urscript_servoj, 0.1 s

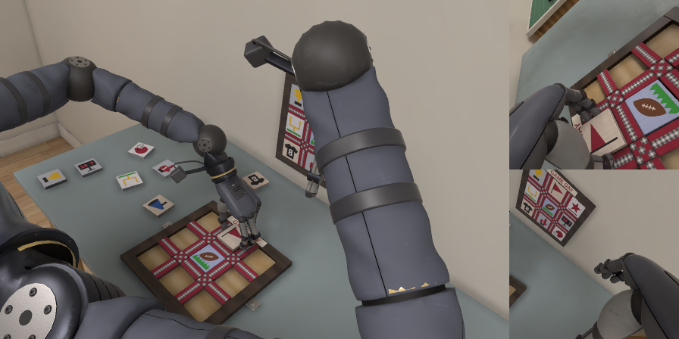R joints 119 72 -75 117 -89 98 -135, 437 -312 377, 0 0 -100, 100 0 0, 96, tips 15 -12 123, 21 106 124, 4 106 125, -13 107 122, -28 104 102. L joints 87 14 -105 83 111 -42 -36, 491 -92 32, 0 0 -100, 7 100 0, 53, tips 15 -12 125, 24 -80 125, 6 -80 126, -10 -41 61, -21 -40 55. Torso joints 635. Camera 9 -491 721, 63 47 -62, 64 -77 7
servoj([2.0787, 1.2498, -1.3081, 2.0477, -1.5488, 1.7080, -2.3481]) # right
rq_move(0) # right
set_thumb([0.015, -0.012, 0.123]) # right
set_index([0.021, 0.106, 0.124]) # right
set_middle([0.004, 0.106, 0.125]) # right
set_ring([-0.013, 0.107, 0.122]) # right
set_little([-0.028, 0.104, 0.102]) # right
servoj([1.5135, 0.2420, -1.8300, 1.4545, 1.9310, -0.7277, -0.6355]) # left
rq_move(114) # left
set_thumb([0.015, -0.012, 0.125]) # left
set_index([0.024, -0.080, 0.125]) # left
set_middle([0.006, -0.080, 0.126]) # left
set_ring([-0.010, -0.041, 0.061]) # left
set_little([-0.021, -0.040, 0.055]) # left
set_torso([0.635])

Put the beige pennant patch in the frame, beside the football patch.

servoj([1.5139, 0.2476, -1.8322, 1.4648, 1.9230, -0.7169, -0.6320]) # left
rq_move(109) # left
set_thumb([0.015, -0.010, 0.125]) # left
set_index([0.024, -0.082, 0.125]) # left
set_middle([0.006, -0.082, 0.126]) # left
